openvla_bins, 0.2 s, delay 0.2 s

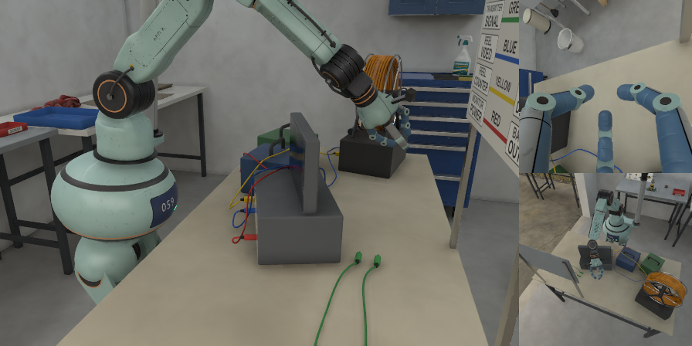R 349 -83 1025, 66 60 45, -61 78 -13, 32, tips 0 -24 146, 21 12 147, -21 12 146. Base. Camera 493, 0 -94 -34

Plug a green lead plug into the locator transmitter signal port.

128 128 128 128 128 128 57 128 128 128 128 128 128 128 128 128 128 118 128
